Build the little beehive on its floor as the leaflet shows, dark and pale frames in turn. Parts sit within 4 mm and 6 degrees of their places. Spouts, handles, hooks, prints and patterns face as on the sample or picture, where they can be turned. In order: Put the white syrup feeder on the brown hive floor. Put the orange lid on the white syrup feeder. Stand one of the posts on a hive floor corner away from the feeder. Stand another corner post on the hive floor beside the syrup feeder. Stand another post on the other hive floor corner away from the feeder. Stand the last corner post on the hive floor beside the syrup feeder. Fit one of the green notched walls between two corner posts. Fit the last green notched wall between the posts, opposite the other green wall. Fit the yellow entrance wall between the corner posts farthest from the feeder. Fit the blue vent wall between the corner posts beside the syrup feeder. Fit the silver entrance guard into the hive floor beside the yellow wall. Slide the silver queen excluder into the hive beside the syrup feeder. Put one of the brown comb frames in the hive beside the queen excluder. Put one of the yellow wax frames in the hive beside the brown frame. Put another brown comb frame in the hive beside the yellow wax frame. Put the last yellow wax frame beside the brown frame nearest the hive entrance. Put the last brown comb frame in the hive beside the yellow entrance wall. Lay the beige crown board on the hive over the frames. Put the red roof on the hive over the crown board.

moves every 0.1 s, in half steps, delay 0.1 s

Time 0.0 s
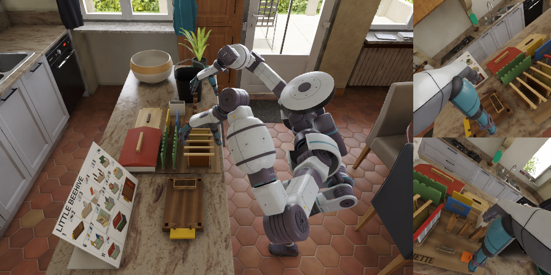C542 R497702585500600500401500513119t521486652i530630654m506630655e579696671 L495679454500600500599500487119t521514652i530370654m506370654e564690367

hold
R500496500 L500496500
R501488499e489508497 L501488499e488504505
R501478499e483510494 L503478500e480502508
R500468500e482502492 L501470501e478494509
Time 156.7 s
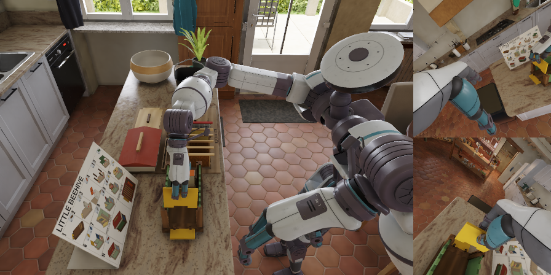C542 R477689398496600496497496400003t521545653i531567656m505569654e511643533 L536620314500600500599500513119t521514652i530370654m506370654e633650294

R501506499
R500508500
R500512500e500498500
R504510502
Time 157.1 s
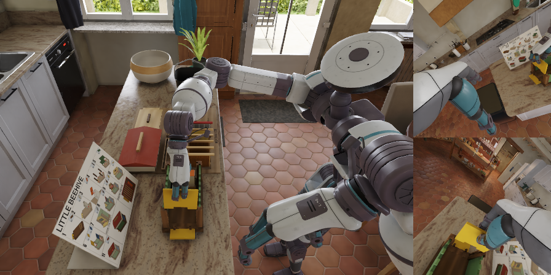C542 R477691397495600496497496400003t521545653i531567656m505569654e511644533 L536620314500600500599500513119t521514652i530370654m506370654e633650294

R508504500
R504504499500500497500
R497508500500500494500
R492510500499500493500
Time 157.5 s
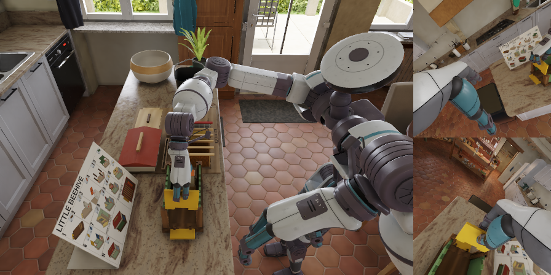C542 R478692397497600496497496400003t521545653i531567656m505569654e511644533 L536620314500600500599500513119t521514652i530370654m506370654e633650294

R489510500499500493500
R492504500500500494500
hold
R500498500
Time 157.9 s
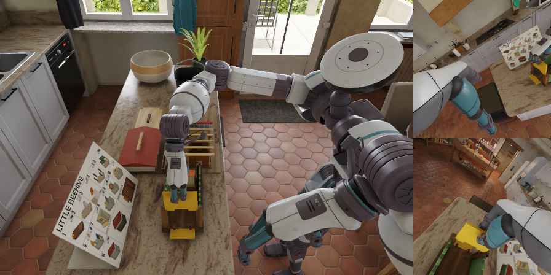C542 R476693397501600496497496400003t521545653i531567656m505569654e510647532 L536620314500600500599500513119t521514652i530370654m506370654e633650294

hold
R500502500
R500510500
R500520500
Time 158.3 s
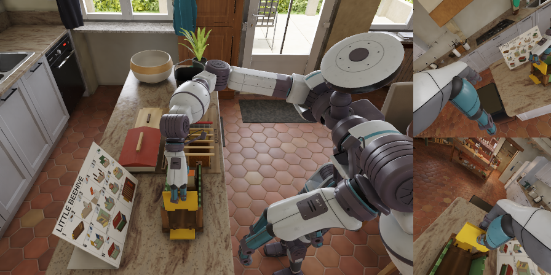C542 R477693397501600496497496400003t521545653i531567656m505569654e510647532 L536620314500600500599500513119t521514652i530370654m506370654e633650294

R499540501
R499554501e498526504
R500566503500498500500e498530504
R500566500e500532503
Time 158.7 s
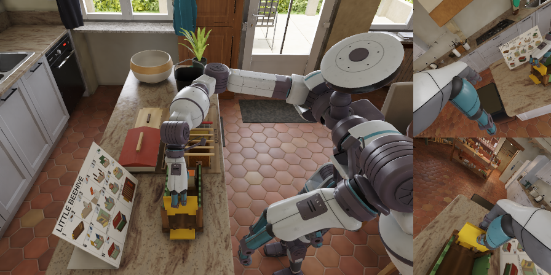C542 R477702397501600496497496400003t521545653i531567656m505569654e510651532 L536620314500600500599500513119t521514652i530370654m506370654e633650294

R501572501e499538501
R500568500e499536501
R500558503500498500500e499530501
R500542500e500522500
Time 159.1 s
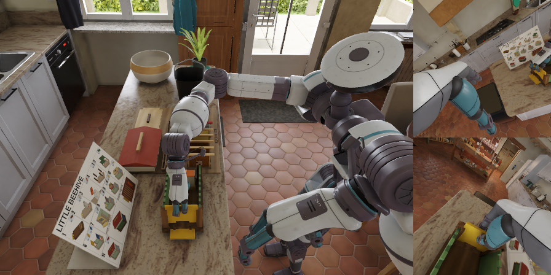C542 R477716398501600496498496400003t521545653i531567656m505569654e510658533 L536620314500600500599500513119t521514652i530370654m506370654e633650294

R500528500e500516500
R500522500e500512500
Re500506500
hold
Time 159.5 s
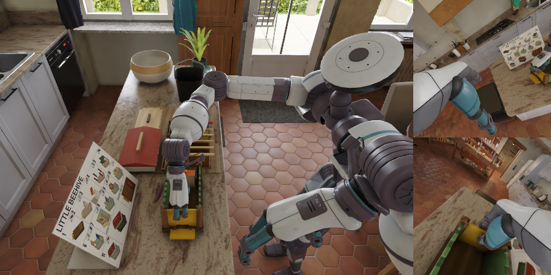C542 R477722398501600496498496400003t521545653i531567656m505569654e510662532 L536620314500600500599500513119t521514652i530370654m506370654e633650294

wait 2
Rt501508498i499494498m500498499
R500500500t499500500i500499500m500499500
Rt500499500i500501500m500501500
hold
Rt500500499i500501500m500501500
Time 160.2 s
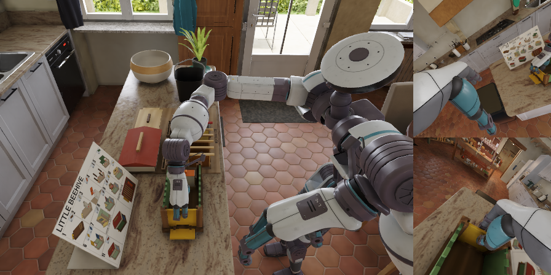C542 R477722398501600496498496400006t521543654i531568656m505570655e510662532 L536620314500600500599500513119t521514652i530370654m506370654e633650294

R499498501t500499500i500501500m500502500
R500496500t500495500i500505500m500505500
R500492500t500492500i500515500m500508500
R500480500i499511499m500508500
R499466501t500497500i499506499
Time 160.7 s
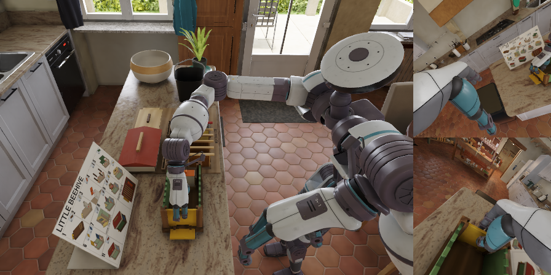C542 R477721398501600496498496400020t521537653i531578656m505577654e510661533 L536620314500600500599500513119t521514652i530370654m506370654e633650294

R498454504e503474506
R499452514e502472514
R497460538500504500500e507476537
R495476565499508499500e510486561
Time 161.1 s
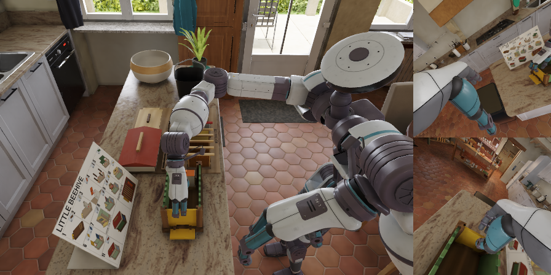C542 R476713399500600496498496400025t521535654i530581655m505580655e510657534 L536620314500600500599500513119t521514652i530370654m506370654e633649294

R488482593500516500500e521482587
R487490610501522499500t500503500i500497500m501498500e527480600
R488492617501530499500t500505499i500497499m501499499e535476609
R488496617501534499500t501509498i500495499m500497499e540476608
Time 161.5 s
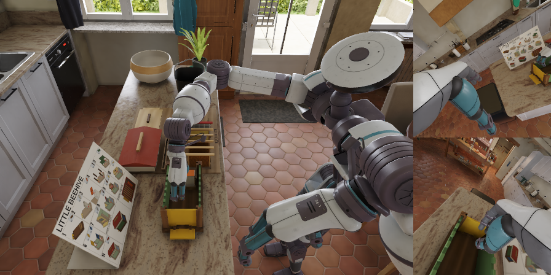C542 R474708419500600496486496401022t521537654i530579655m506579654e515652556 L536620314500600500599500513119t521514652i530370654m506370654e633650294

R488498617501536499500t500501500i500499500m500499500e545478605
R487498616501538499500e548480600
R488498617501538499500e551482594
R488500617503536500500e553486587
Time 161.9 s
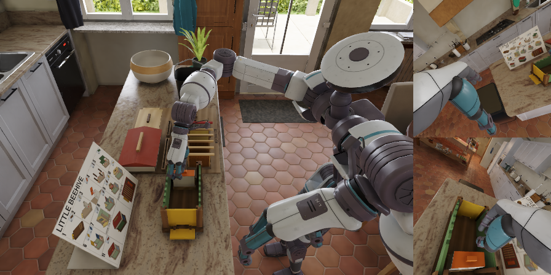C542 R472708440500600496463496407017t521540653i530577654m506578654e522649572 L536620314500600500599500513119t521514652i530370654m506370654e633650294

R487498618503536500500t500499500e557490586
R487498616503536500500e559494582
R488502617501536499500e559500576
R487500616501536499500e561502572
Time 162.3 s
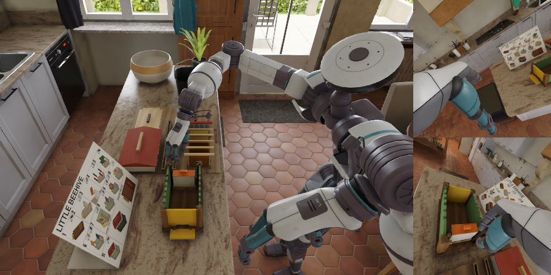C542 R469708467499600497438497421019t521538653i530577655m506578654e537647594 L536620314500600500599500513119t521514652i530370654m506370654e633650294

R485498617501538499500e561500566
R488500617503538500500e560502559
R488500617503536500500e560504556
R487498616503536500500e559506552
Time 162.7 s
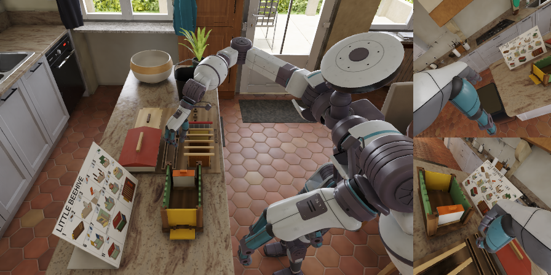C542 R466708488499600498421498438019t521538653i530577655m506578654e546648604 L536620314500600500599500513119t521514652i530370654m506370654e633650294

R485502617501536499500e556510546
R487500616501536499500e556510543
R488500617503536497500e556506540
R488500617503538497500e551508535
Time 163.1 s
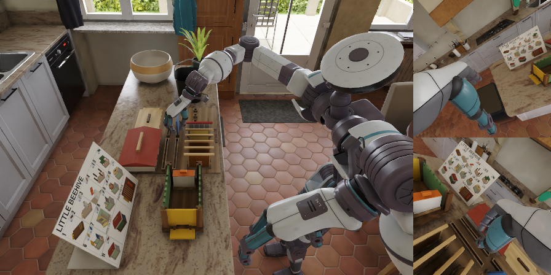C542 R463708512499600498408498460019t521538653i530577655m506578654e559649614 L536620314500600500599500513119t521514652i530370654m506370654e633650294

R485500617503538500500e551506532
R487508616503536500500
R486510614503532500500
R488522611501526499500
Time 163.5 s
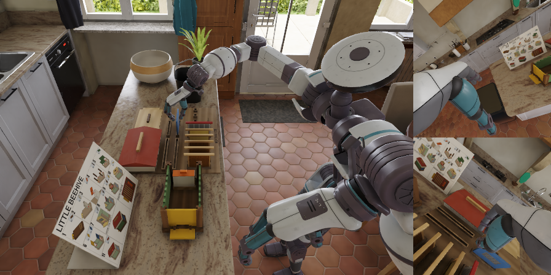C542 R460708536499600499401499485019t521538653i530577655m506578654e569651621 L536619314500600500599500513119t521514652i530370654m506370654e634649294

R489530594501516499500
R490534572500508500500
R496536539
R498530515
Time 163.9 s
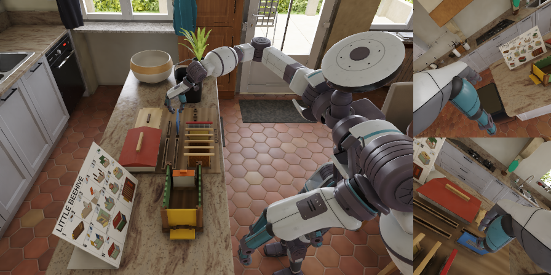C542 R458715557500600499400500499019t521538653i530577655m506578654e578655626 L536620314500600500599500513119t521514652i530370654m506370654e634649294

R500516500
hold
hold
hold
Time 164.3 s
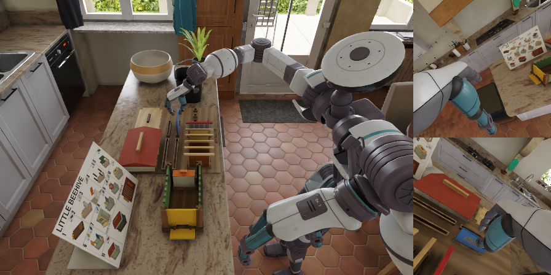C542 R458718557500600500400500499019t521538653i530577655m506578654e578656626 L536620314500600500599500513119t521514652i530370654m506370654e634649294

R501506501
R501512501t500502500i500498500m500499500
R501522501t500505500i500495500m500495500
R500526500i500495500
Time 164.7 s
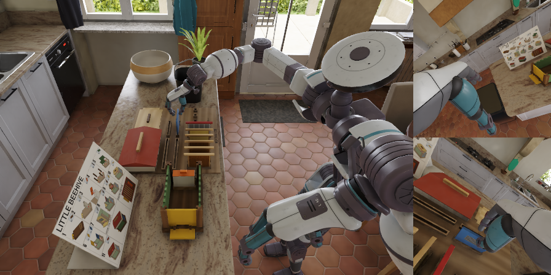C542 R458719558500600500400500499017t521539653i530576655m506577654e578656626 L536620314500600500599500513119t521514652i530370654m506370654e634649294

R500526500t500505500i500495500m500495500
R500518500t500504500i500495500m500495500e496496498
R500510500t500504500i500495500m500495500
Rt500499500i500499500m500495500
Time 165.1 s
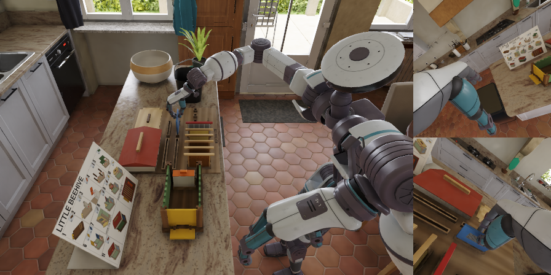C542 R458724558500600500400500499005t521544654i530570655m506570655e577657626 L536620314500600500599500513119t521514652i530370654m506370654e633650294

R500500500t500504499i500497499m500500499
Rt501510497i500494498m500499499
Rt502516495i500492497m500498498
Ri500491496m500496498
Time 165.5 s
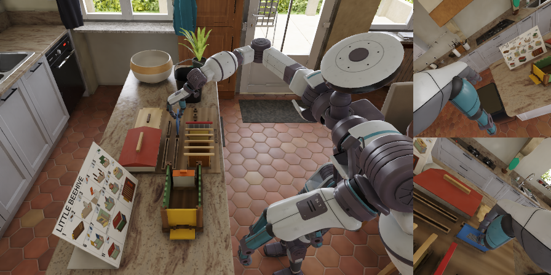C542 R458724558500600500400500499004t521545653i530569655m506570654e577657626 L536620314500600500599500513119t521514652i530370654m506370654e633650294

R500498500t501514495i499490496m500495498
R500488500
R500476500501500501500
R499464499
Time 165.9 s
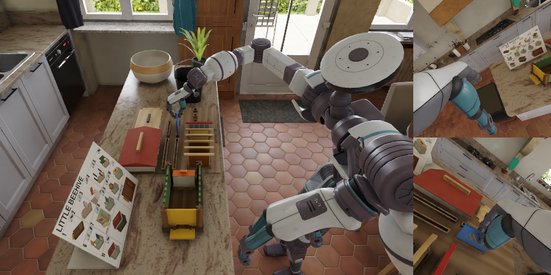C542 R458723558500600500400500499003t521546653i529569654m506570654e578656626 L536620314500600500599500513119t521514652i530370654m506370654e633650294

R500456497
R500444492
R504434483500498500500
R507432469500490500500
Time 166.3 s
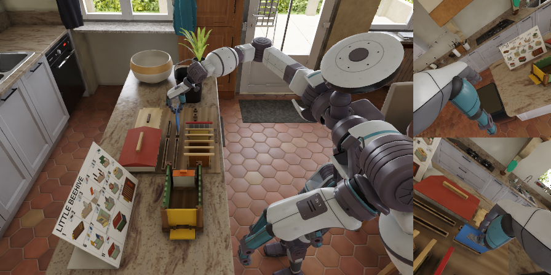C542 R458711556499600500400499498003t521546653i529569654m506570654e578655626 L536620314500600500599500513119t521514652i530370654m506370654e633650294

R507434455500480500500
R509442442501472499500e483478491
R511448435501466499500e482476489
R514460427501460501500
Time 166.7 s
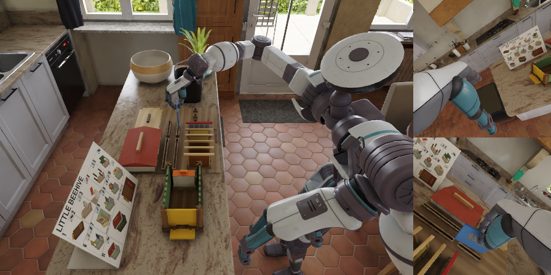C542 R460699545499600501402499480003t521546653i529569654m506570654e575651624 L536620314500600500599500513119t521514652i530370654m506370654e633650294

R513466423501458501500
R514476421500460500500
R513474420500460500500
R515480418500460500500e468482480
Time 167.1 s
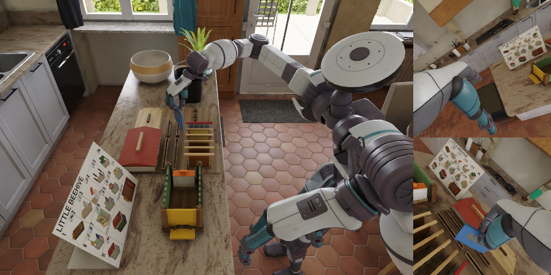C542 R463693532498600501410499456003t521546653i529569654m506570654e571649622 L536620314500600500599500513119t521514652i530370654m506370654e634649294

R513482417499460501500
R513482417499460501500
R515486418500460500500
R515484418500458500500
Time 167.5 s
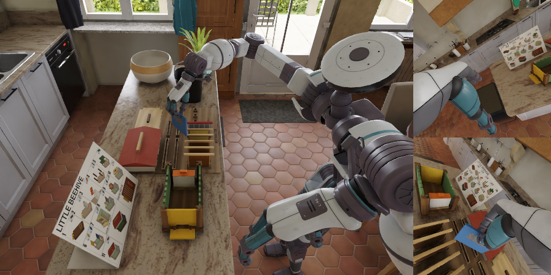C542 R466690515496600501426498433003t521546653i529569654m506570654e563646617 L536620314500600500599500513119t521514652i530370654m506370654e633649294

R515486418499458501500e455490466
R513484417499460501500e455484463
R515484416499460501500
R515480416499460501500
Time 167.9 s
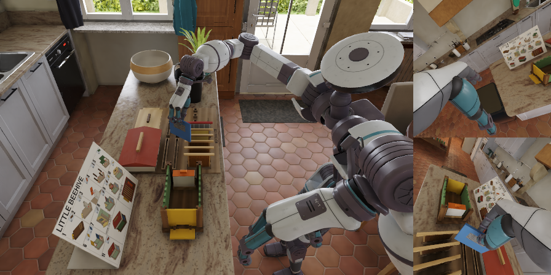C542 R469687498495600500449498414003t521546653i529569654m506570654e554644610 L536620314500600500599500513119t521514652i530370654m506370654e633650294

R516488417500460500500
R515488418500460500500e448496450
R513486417499460501500e450496448
R515490416499460501500e448498444
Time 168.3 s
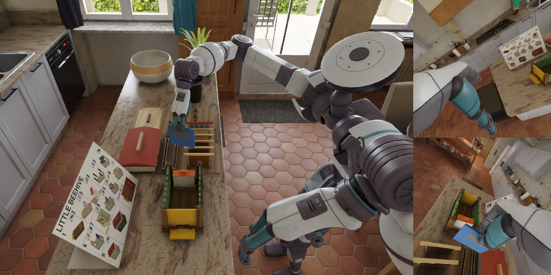C542 R472683481494600499476498403003t521546653i529569654m506570654e544643600 L536620314500600500599500513119t521514652i530370654m506370654e633649294

R516492414499462501500e446498436
R513496417500472500500e453498440
R513502426499484499500e461496446
R511516449499494499500
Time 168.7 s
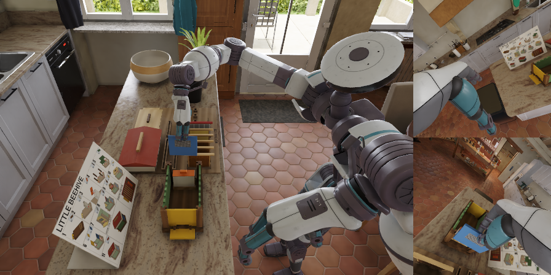C542 R475682463494600497499497400003t521546653i529569654m506570654e533642588 L536620314500600500599500513119t521514652i530370654m506370654e633649294

R505516476
R502512496
hold
hold
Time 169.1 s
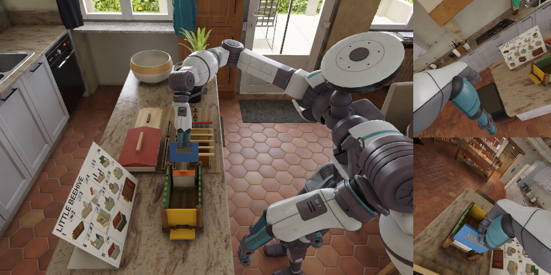C542 R476685458495600497500497400003t521546653i529569654m506570654e530643584 L536620314500600500599500513119t521514652i530370654m506370654e633649294

hold
hold
hold
R500498497500498506500
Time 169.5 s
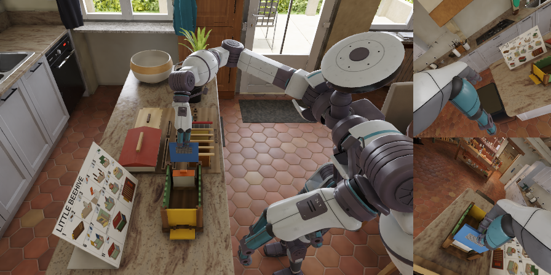C542 R476685458495600496500496400003t521546653i529569654m506570654e530643584 L536620314500600500599500513119t521514652i530370654m506370654e633649294

R500498497498496510500
R500500497500498508500
R500504500
R500506500
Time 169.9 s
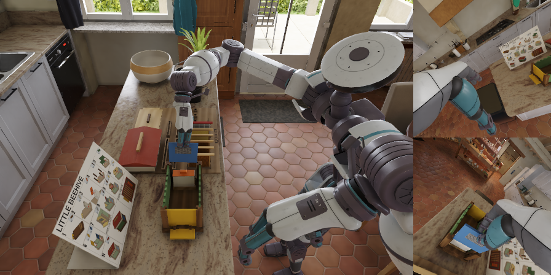C542 R476685458490599496502496400003t521546653i529569654m506570654e530643584 L536620314500600500599500513119t521514652i530370654m506370654e633649294

R500508500
R500510500
R500510500
R503508500
